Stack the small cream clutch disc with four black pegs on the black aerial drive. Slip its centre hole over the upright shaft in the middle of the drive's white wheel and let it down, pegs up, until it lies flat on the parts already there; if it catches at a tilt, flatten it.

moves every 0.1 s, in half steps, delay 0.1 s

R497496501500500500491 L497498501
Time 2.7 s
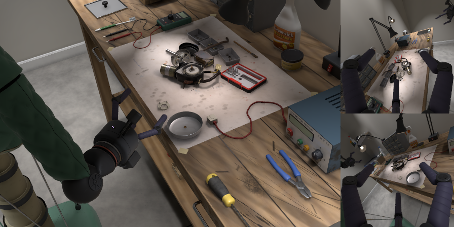C540 R463650431543507590590502457102e396571399 L419625585580507441441493419102e326547606

R498502518498504506500
R500512544492512516482
R501526578487518525500
R503534606485524533473 L495496503
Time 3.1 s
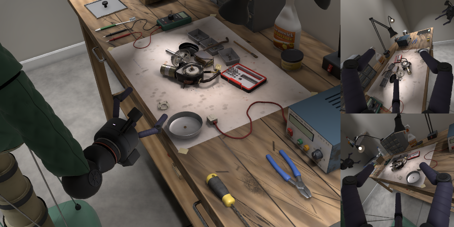C540 R463651434545510589589505454100e396570400 L419625585580507441441493419102e326547606

R500544628484524535500
R498548639484526537486
R497552642482526536500
R497556644482526536489
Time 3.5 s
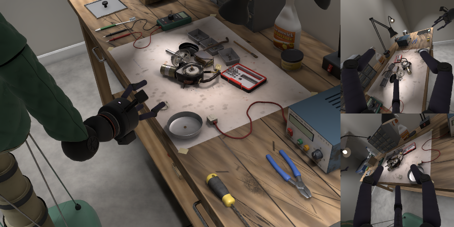C540 R464658454553526581580517442066e397563408 L419625585580507441441493419102e326547606

R495558644482526536500
R493562641484526537500
R495566637484526537500
R495572635484526537500
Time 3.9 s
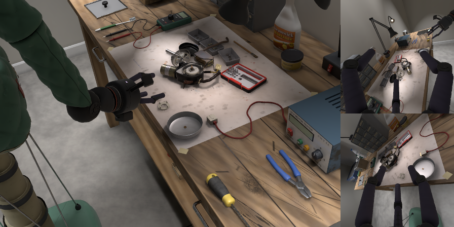C540 R464668476557543570567525430057e401559420 L419625585580507441441493419102e326547606

R498578632484526537500
R500586626484526537500
R504592615484526537500
R505596601482526536500
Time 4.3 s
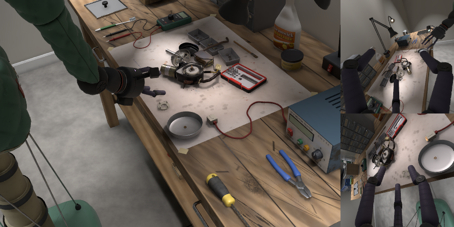C540 R465680496555560558551530420057e408561436 L419625585580507441441493419102e326546606

R508590578482524534500
R508582558485524533500
R511566537487520527500e517542563
R510550522491516522500e485546546
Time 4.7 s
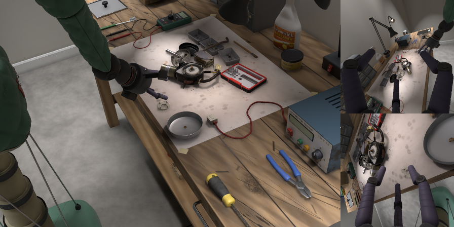C540 R467695508550574545534531411057e414569451 L419625585580507441441493419102e326546606

R504532512493510515500e463540530
hold
hold
hold
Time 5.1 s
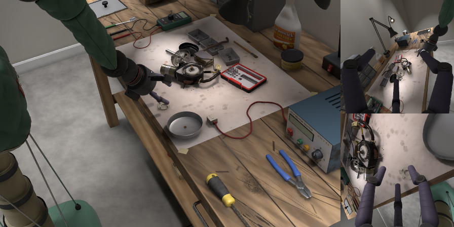C540 R467700511546580540527530409057e411574457 L419625585580507441441493419102e325546606

hold
hold
hold
hold
hold
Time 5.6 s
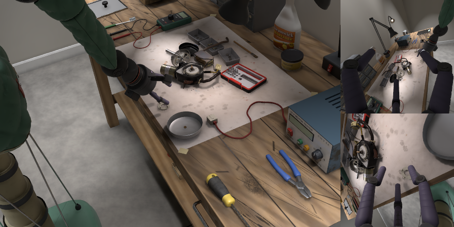C540 R468701511545580539527530408057e410575457 L419625585580507441441493419102e326546606

R497496497
R497494497
hold
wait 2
R500516500
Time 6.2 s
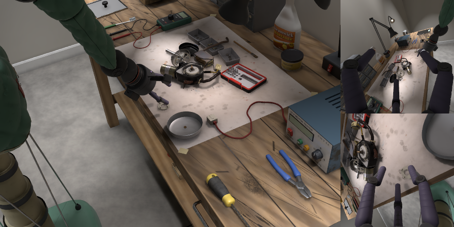C540 R467700510546580539527530408057e410574457 L419625585580507441441493419102e326546606

R503532503
R505542504
R506540506
R507530504
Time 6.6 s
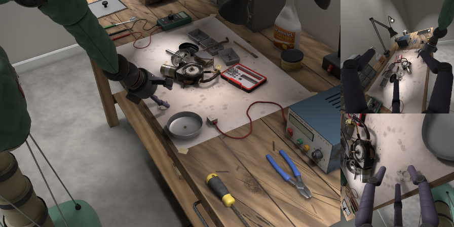C540 R468705511545580540527530408057e411578457 L419625585580507441441493419102e326546606

R503520503
R502510501
hold
hold
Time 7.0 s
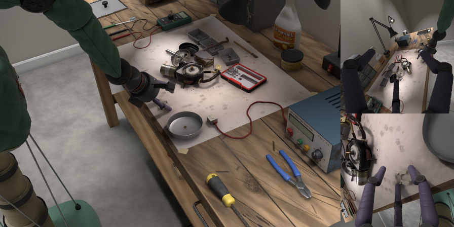C540 R469708512546580540527530408057e413582458 L419625585580507441441493419102e325546606

R498502499500500500490
R498502499500500500490
R498502499500500500490
hold
hold
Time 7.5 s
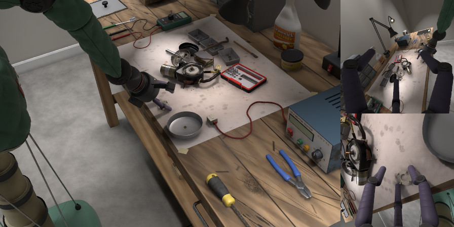C540 R469708512545580540527530408056e413582458 L419625585580507441441493419102e326547606

R501502498500502500492
R500500500
hold
R500500500501500498500
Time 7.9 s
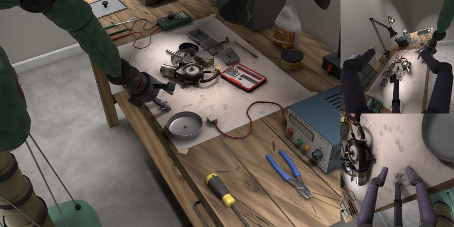C540 R469708511545580539526530408047e413582458 L419625585580507441441493419102e326547606

hold
hold
hold
R498500499
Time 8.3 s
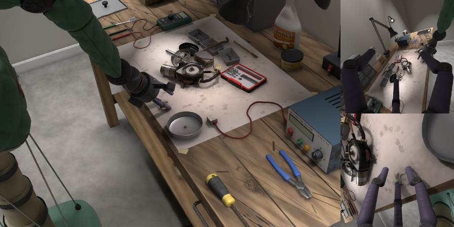C540 R469708511546580539526530408045e413582458 L419625585580507441441493419102e326547606

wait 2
R498486499500502500500e482498503
R501470503500506500500e451498507
R504450506500508500500e415498510
R507436511500510500500e393502513
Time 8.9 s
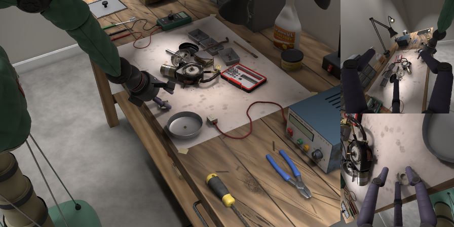C540 R469707512546580539525530408045e411582459 L419625585580507441441493419102e326546606

R508434515500510500500e389514516
R512442521500510500500e406524517
R515452526502508501500e432524520
R520458528500508500500e465516522
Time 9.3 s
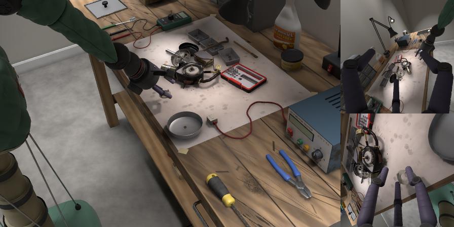C540 R471697514548580536520530407045e394582461 L419625585580507441441493420102e326546606

R523460531500508500500e487502521
R534462545500510500500e502510532
R547464562500512500500e515514543
R554474573500514500500e524528554
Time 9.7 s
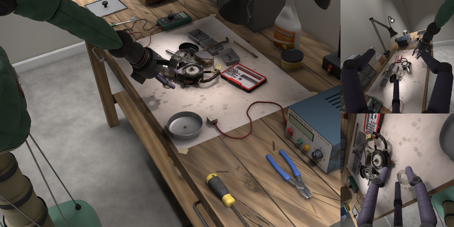C540 R475692520549580534516530406045e390584464 L419625585580507441441493419102e326546606

R556482573501516498500e532530557
R546492564501514498500e531532552
R537496548501512498500e526528542
R523498531501508498500e522520530
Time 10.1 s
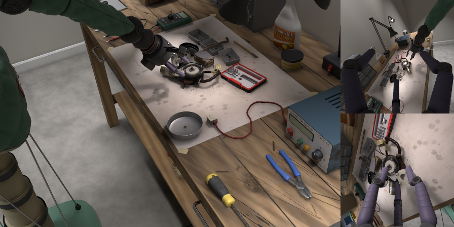C540 R484690531552580530509530405045e393588472 L419625586580507441441493419102e326546606

hold
hold
hold
hold
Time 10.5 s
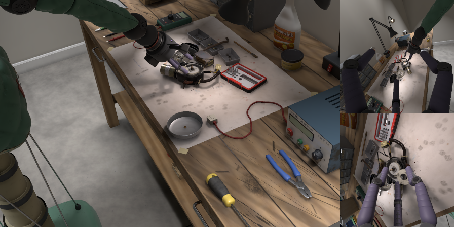C540 R486690534553580529507530405045e396590475 L419625586580507441441493419102e325546606

hold
R507498511
R517498525
R529500541
R534504551
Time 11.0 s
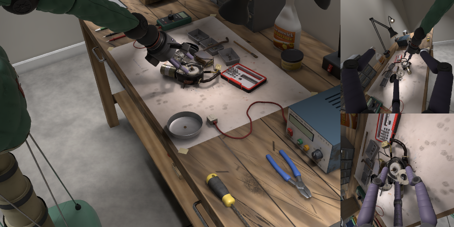C540 R487690535553580529507530405045e396590476 L419625585580507441441493419102e326546606

R534506551
R530510544
R520516530
R511524516
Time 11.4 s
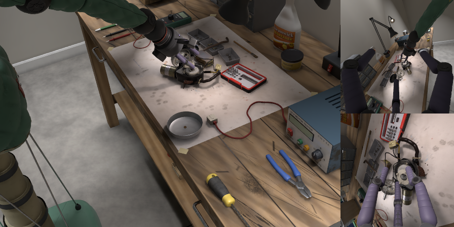C540 R493691543553580529507530405045e402594482 L419625586580507441441493419102e326546606

R504528508
R502530501
R501524498
R499520497
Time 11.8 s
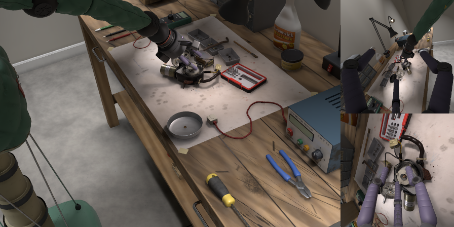C540 R494696545553580529507530405045e403598484 L419625586580507441441493419102e325546606

hold
hold
hold
hold
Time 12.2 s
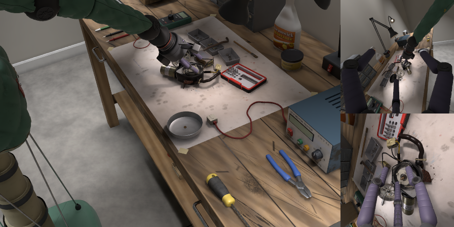C540 R495698545553579529507530405045e404600485 L419625586580507441441493419102e325546606

R497500497499500502510
hold
hold
hold
hold
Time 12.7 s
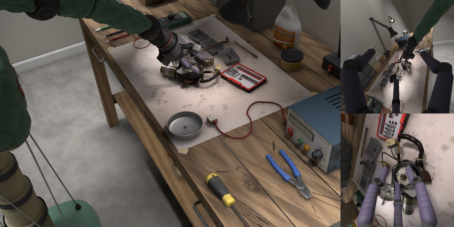C540 R494699545553580529507530405049e404600485 L419625586580507441441493419102e326546606

hold
R497488497
R493478496
R485456493
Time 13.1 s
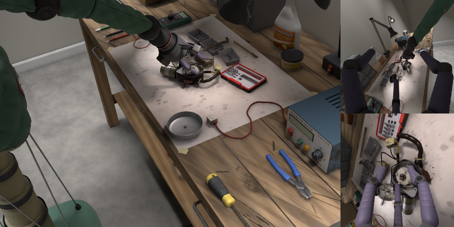C540 R494698545553580529506530405055e404600485 L419625586580507441441493419102e325546606

R475432487
R465406480501500498530e465434474
R456388475
R449384470
